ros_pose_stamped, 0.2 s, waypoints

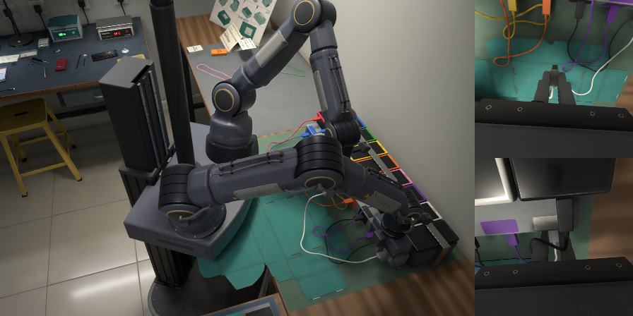R 582 -55 37, 1 1 -100, 56 -83 0, 15. L 401 37 146, 0 0 -100, 56 -83 0, 12. Base. Camera 372 -711 998, -22 67 -71, 95 30 -2
right_pose: {position: {x: 0.5818, y: -0.0553, z: 0.0371}, orientation: {x: -0.956, y: -0.292, z: -0.007, w: 0.002}}
right_gripper: {position: 0.0147}
left_pose: {position: {x: 0.4006, y: 0.0375, z: 0.1460}, orientation: {x: 0.955, y: 0.295, z: -0.002, w: 0.001}}
left_gripper: {position: 0.0118}
base: {forward: 0.0000, left: 0.0000, turn_left: 0.000}

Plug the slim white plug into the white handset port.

right_pose: {position: {x: 0.5806, y: -0.0556, z: 0.0386}, orientation: {x: -0.957, y: -0.291, z: -0.007, w: 0.001}}
right_gripper: {position: 0.0258}
left_pose: {position: {x: 0.4012, y: 0.0368, z: 0.1457}, orientation: {x: 0.956, y: 0.293, z: -0.002, w: 0.000}}
left_gripper: {position: 0.0000}
base: {forward: 0.0000, left: -0.0001, turn_left: 0.000}
